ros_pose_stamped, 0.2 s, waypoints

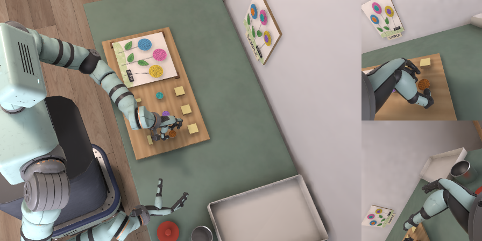R 371 -329 201, 73 68 5, 64 -67 -38, 81, tips 13 -10 103, 18 89 104, 3 90 105. L 479 -106 39, 15 -42 -89, -94 -35 0, 28, tips 13 -11 90, 13 -67 91, 5 -36 63. Base. Camera 181 -541 1465, 22 31 -92, 92 -39 9
right_pose: {position: {x: 0.3706, y: -0.3287, z: 0.2012}, orientation: {x: -0.679, y: -0.120, z: -0.610, w: 0.391}}
right_gripper: {position: 0.0806}
right_thumb: {thumb_x: 0.0126, thumb_y: -0.0103, thumb_z: 0.1033}
right_index: {index_x: 0.0178, index_y: 0.0890, index_z: 0.1043}
right_middle: {middle_x: 0.0034, middle_y: 0.0896, middle_z: 0.1053}
left_pose: {position: {x: 0.4788, y: -0.1058, z: 0.0392}, orientation: {x: 0.800, y: -0.555, z: 0.188, w: 0.131}}
left_gripper: {position: 0.0282}
left_thumb: {thumb_x: 0.0130, thumb_y: -0.0112, thumb_z: 0.0904}
left_index: {index_x: 0.0131, index_y: -0.0675, index_z: 0.0913}
left_middle: {middle_x: 0.0052, middle_y: -0.0365, middle_z: 0.0628}
base: {forward: 0.0000, left: 0.0000, turn_left: 0.000}

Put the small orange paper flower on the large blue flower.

right_pose: {position: {x: 0.3705, y: -0.3287, z: 0.2012}, orientation: {x: -0.678, y: -0.121, z: -0.611, w: 0.390}}
left_pose: {position: {x: 0.4788, y: -0.1065, z: 0.0387}, orientation: {x: 0.799, y: -0.555, z: 0.188, w: 0.132}}
left_gripper: {position: 0.0259}
left_thumb: {thumb_x: 0.0130, thumb_y: -0.0132, thumb_z: 0.0904}
left_index: {index_x: 0.0131, index_y: -0.0645, index_z: 0.0913}
left_middle: {middle_x: 0.0052, middle_y: -0.0367, middle_z: 0.0624}
base: {forward: -0.0001, left: 0.0000, turn_left: 0.000}
